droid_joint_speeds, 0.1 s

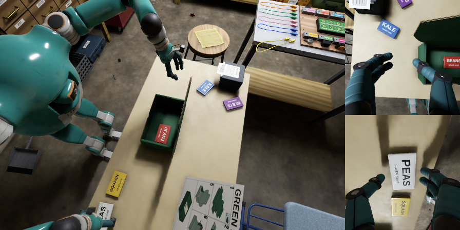R joints 133 101 -123 111 -79 67 26, 439 -416 32, -1 1 -100, -100 -7 1, 76, tips 0 -47 145, 12 46 146, -12 46 147. L joints 106 75 -60 107 -101 85 -35, 590 224 171, 43 -2 -90, -4 -100 0, 43, tips 0 31 146, 12 -29 147, -12 -29 147. Torso joints 386. Base. Camera 680 -261 769, -9 41 -91, 97 23 0

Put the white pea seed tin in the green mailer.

[-0.16, -0.08, -0.03, -0.02, -0.05, -0.19, 0.03, 0.39, 0.000, 0.000, 0.000, 0.000, 0.000, 0.000, 0.000, 0.000, 0.000, 0.00, 0.00, 0.00, -0.01, 0.00, 0.00, -0.01, 0.66, 0.000, 0.000, 0.000, 0.000, 0.000, 0.000, 0.000, 0.000, 0.000, 0.000, 0.000, 0.000, 0.00]
